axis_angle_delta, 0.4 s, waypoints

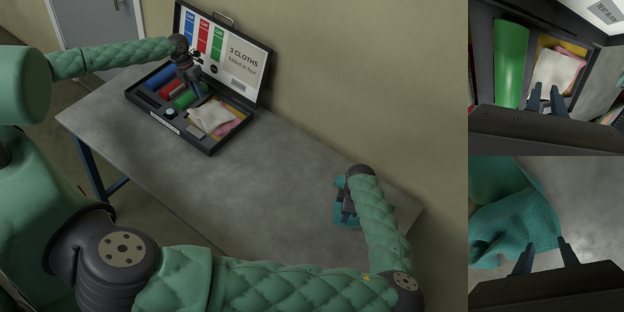R 815 -405 33, 0 1 -100, -90 -44 0, 46. L 862 306 93, 0 -47 -88, 1 -88 47, 18. Base. Camera -34 -569 1317, 49 37 -79, 64 -77 3

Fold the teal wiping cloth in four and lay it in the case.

right position: 0.0 0.1 -2.0; rotation: 0.05 0.10 -0.99 0.5
left position: 0.0 0.0 0.0; rotation: -0.50 -0.81 0.31 0.1
base: 0.0 0.0 0.0
